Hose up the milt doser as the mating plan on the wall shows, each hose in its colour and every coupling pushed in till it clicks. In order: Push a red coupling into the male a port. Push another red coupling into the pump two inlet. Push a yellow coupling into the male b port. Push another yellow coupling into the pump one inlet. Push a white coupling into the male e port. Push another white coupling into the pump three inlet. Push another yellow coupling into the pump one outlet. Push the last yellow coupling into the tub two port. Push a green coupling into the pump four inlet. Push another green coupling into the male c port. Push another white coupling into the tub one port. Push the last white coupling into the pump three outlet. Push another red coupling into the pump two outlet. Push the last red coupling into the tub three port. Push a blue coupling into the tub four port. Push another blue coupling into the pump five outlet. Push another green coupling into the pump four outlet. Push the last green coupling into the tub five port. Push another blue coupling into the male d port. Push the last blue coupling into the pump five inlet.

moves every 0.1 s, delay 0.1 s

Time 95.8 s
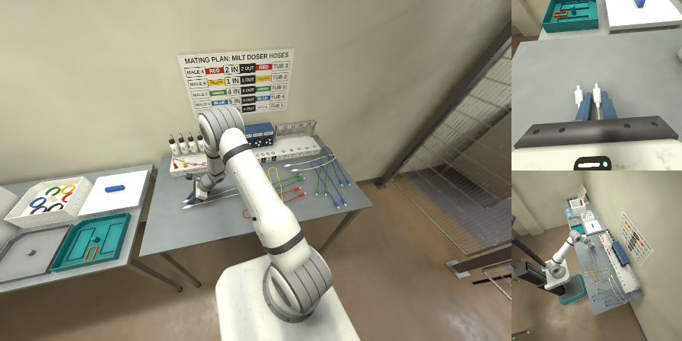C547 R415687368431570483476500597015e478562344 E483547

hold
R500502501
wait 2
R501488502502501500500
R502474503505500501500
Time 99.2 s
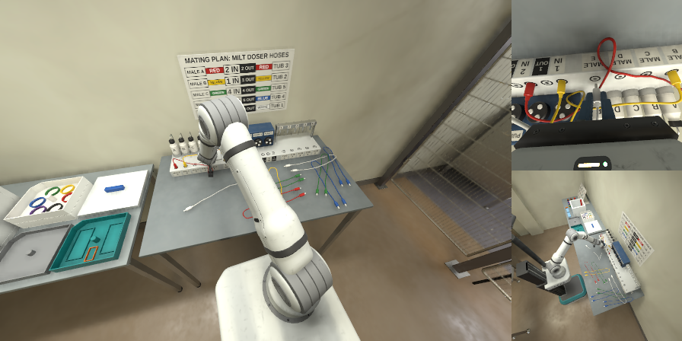C547 R438667429483569570403500477013e481554339 E483547

hold
hold
R500503499
R501507499
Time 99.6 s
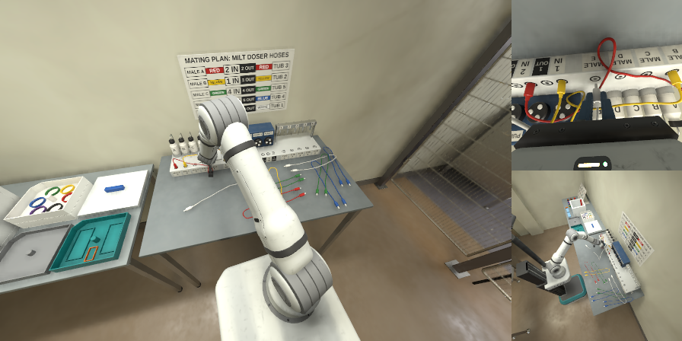C547 R438667429483569570403500477013e481554339 E483547

R501508499
R501506500
R500506500
R500507500499500500500
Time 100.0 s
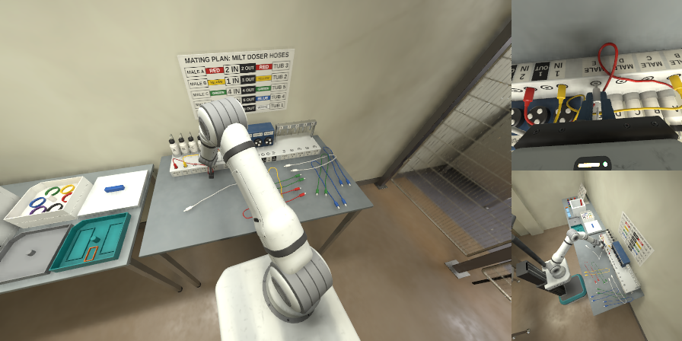C547 R438670428483569570403500477013e480556340 E483547

R500507500
R500507500499500499500
R500507500
R501506499
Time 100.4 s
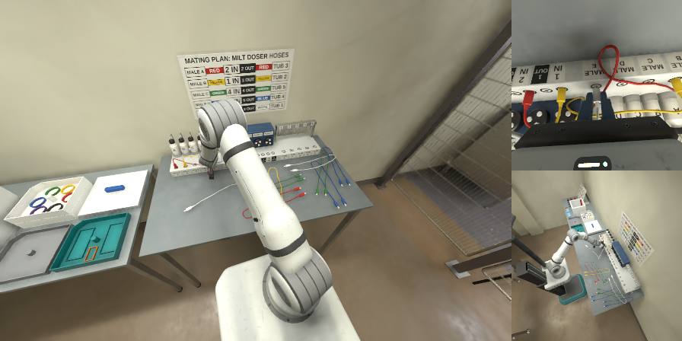C547 R438671429483569570403500477013e480557341 E483547

hold
hold
hold
hold
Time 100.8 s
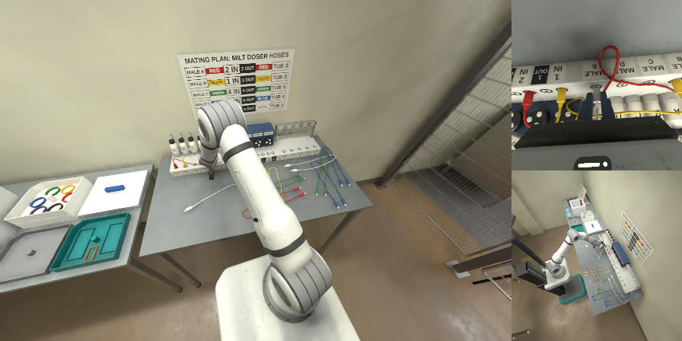C547 R438671429483569571403500477013e479557341 E483547

R500508499498500499500
R500511499
R501514499497500499500
R501516499
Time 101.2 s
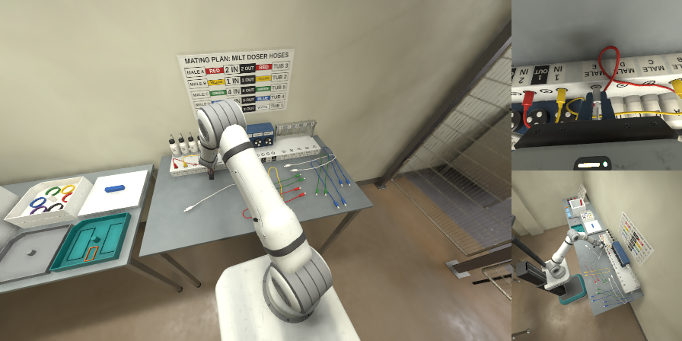C547 R438672429484569571403501477013e479557341 E483547

R501516499
R501513498
hold
R501514498
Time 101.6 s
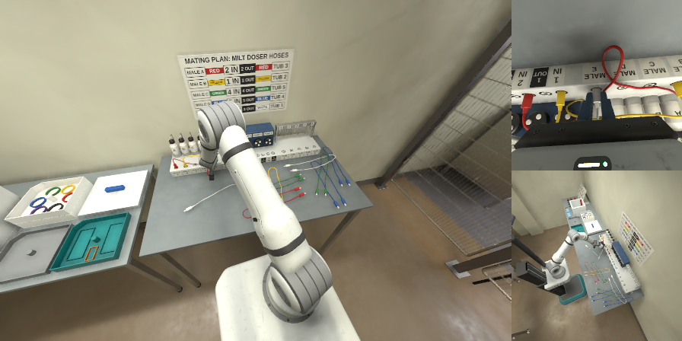C547 R438673429484569571403501477013e479558342 E483547

hold
hold
R501505499497500500500
R500498499498500500500
R500497499499500500500
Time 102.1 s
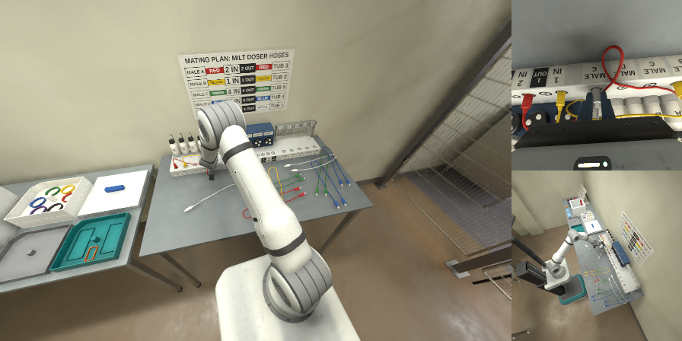C547 R438673429484569570403500477013e479558341 E483547

R500496499
hold
hold
R500500499
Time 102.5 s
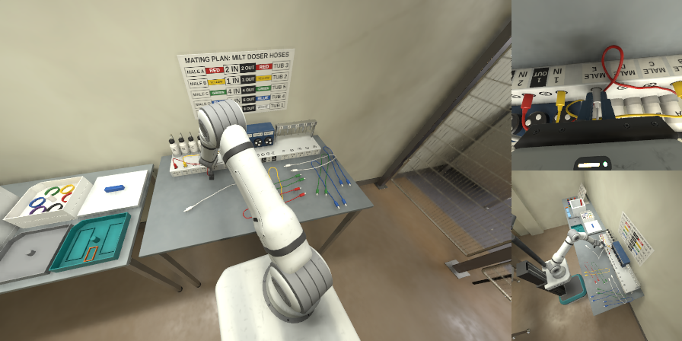C547 R438673428484570570403500477013e480557341 E483547

R500503499501500500510
R500504499501500500509
hold
hold
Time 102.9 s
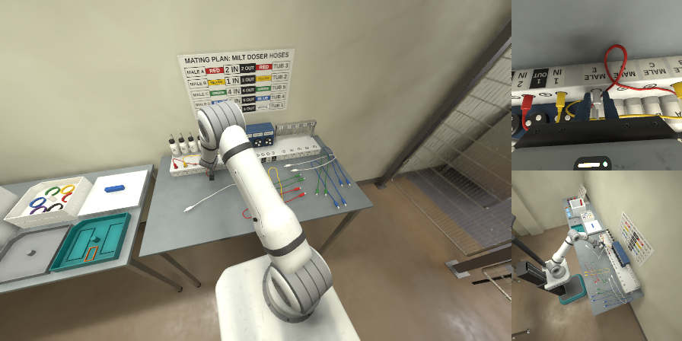C547 R438673429484569571403500477021e479558341 E483547

R501499498
R502492491
R504482482500500500506
R506467472500499501500
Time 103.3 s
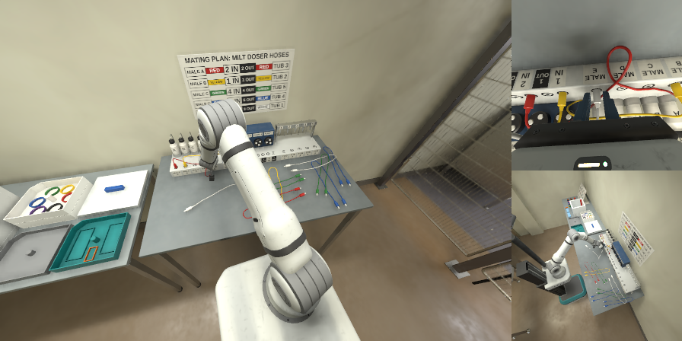C547 R439673427484569570403500477022e479557340 E483547

R506458466500499502500
R504458461495501507500
R500465457489504513500
R497477461482507518500
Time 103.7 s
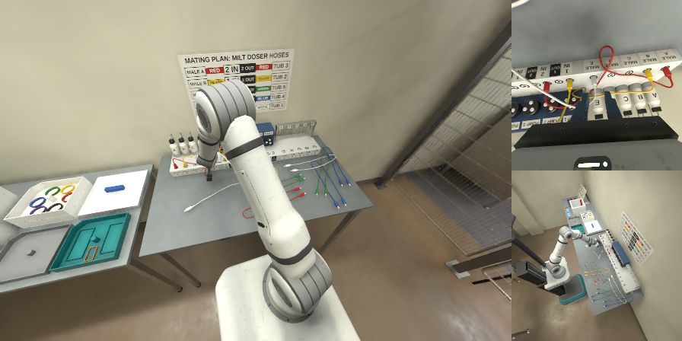C547 R441656412479571568403493478028e485542328 E483547

R495487466478510520500
R493494470475512520500
R492498470474512519500
R492501469472513517500
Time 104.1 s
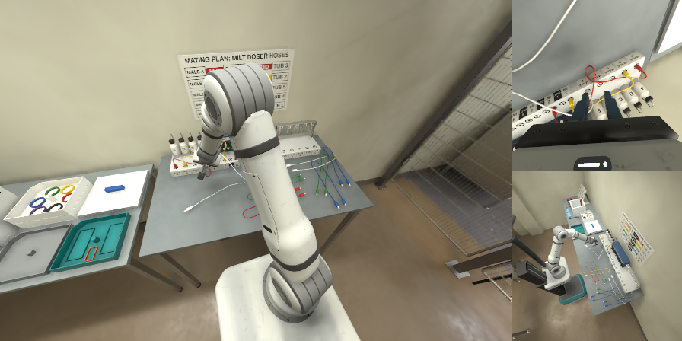C547 R438650398467581548407463499028e493533320 E483547

R491503469471513515500
R491506469470513514500
R490508470470513513500
R490510472469512511500
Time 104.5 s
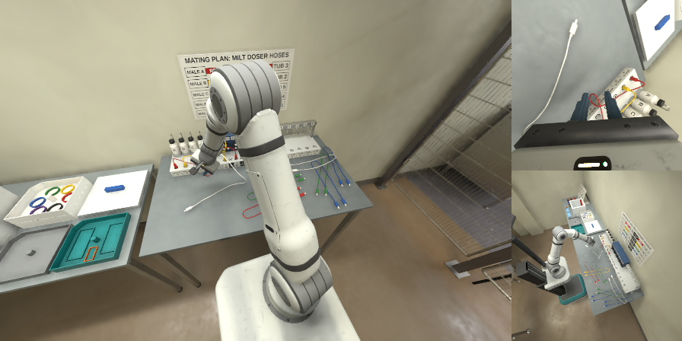C547 R435652385455587521420451534028e495532319 E483547

R489512473469512510500
R490514475469512509500
R491516476468512507500
R491519477468511506500
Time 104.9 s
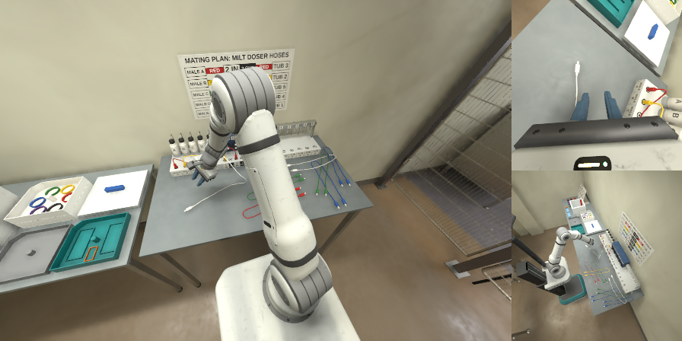C547 R431657374445583492435464567028e494536326 E483547

R490523477469509505500
R491531478474506502500
R492537480480503499500
R494533486488501498500
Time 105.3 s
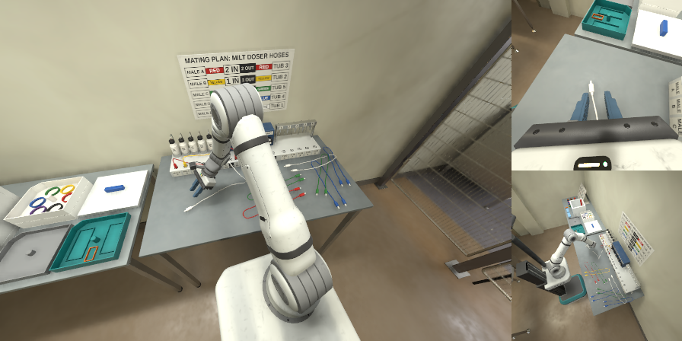C547 R427668364440573467445492583028e489547336 E483547

R497523493494500499500
R499511498
hold
R500500500
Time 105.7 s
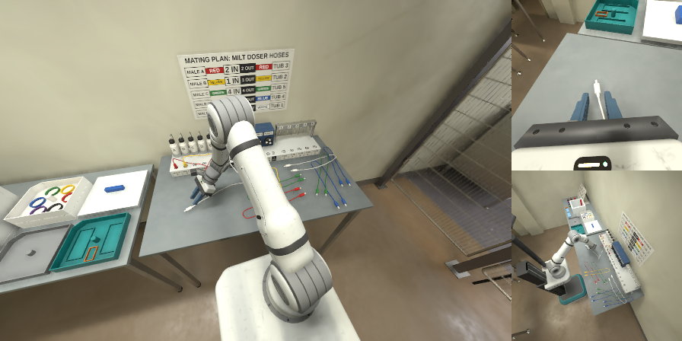C547 R426676361441571461445500584028e485555342 E483547

hold
R500500499
R495502497500499500500
R489505493500497500500
R486511490500495500500
